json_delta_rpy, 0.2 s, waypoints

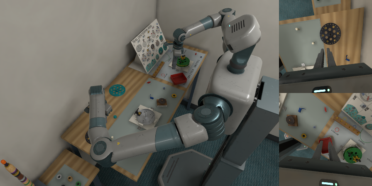R 441 -397 158, 3 2 -100, 43 -90 -1, 24. L 631 235 108, 0 0 -100, 100 0 0, 13. Base. Camera 85 754 1139, 33 -59 -73, -87 -49 -1

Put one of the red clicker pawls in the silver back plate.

{"right": {"position": {"x": -12.6, "y": -91.7, "z": -6.7}, "rotation": {"roll": -0.2, "pitch": -0.5, "yaw": -27.3}}, "left": {"position": {"x": 0.1, "y": 0.0, "z": 0.0}, "rotation": {"roll": -0.2, "pitch": 0.1, "yaw": -0.4}}, "base": {"forward": 0.1, "left": -0.3, "turn_left": 0.0}}
